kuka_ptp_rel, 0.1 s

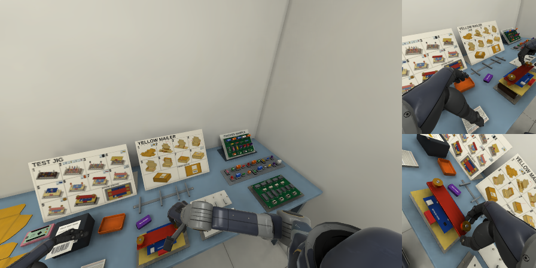R joints 48 43 -100 115 19 -73 41, 406 -39 100, 1 -1 -100, 89 45 0, 36, tips 15 21 125, 23 72 125, 6 72 126, -10 40 66, -22 39 60. L joints 100 38 -76 95 89 -77 -27, 412 303 147, 0 -56 -83, -94 29 -19, 96, tips 15 12 123, 21 -106 124, 4 -106 125, -13 -107 122, -28 -104 102. Torso joints 651. Base. Camera 117 -30 715, 80 -30 -53, -35 -94 0

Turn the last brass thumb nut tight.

R: PTP_REL {A1 -0.04, A2 0.02, A3 0.14, A4 -0.11, A5 0.37, A6 -0.02, A7 -0.11}
R: GRIP(34.7)
R: SET_thumb({thumb_x 0.7, thumb_y 2.5, thumb_z -0.5})
